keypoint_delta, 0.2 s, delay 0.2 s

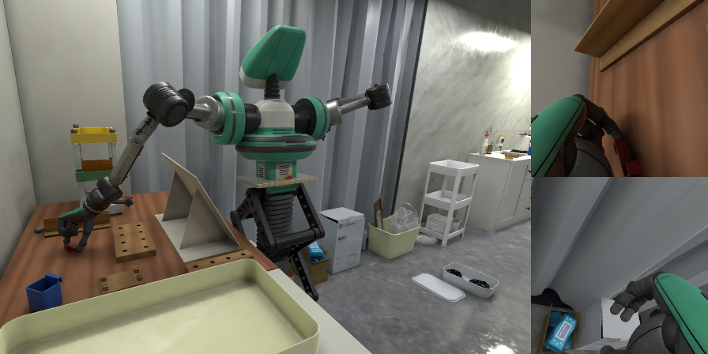R 338 183 1700, 0 100 1, -12 -1 99, 36, tips 15 21 124, 24 73 126, 6 73 126, -10 40 66, -21 39 60. L -589 463 828, -16 90 -42, 91 -3 -41, 29, tips 16 -15 124, 15 -73 125, 6 -45 63, -10 -43 56, -22 -42 51. Base. Camera 479, 1 25 97, 100 -4 0

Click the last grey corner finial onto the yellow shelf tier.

R499500500500499504502499495t500500500i501500500r500500500l500500500 L499501499506500499497501503t500501500i500499500m500500500r500501500l500500500 B500500500
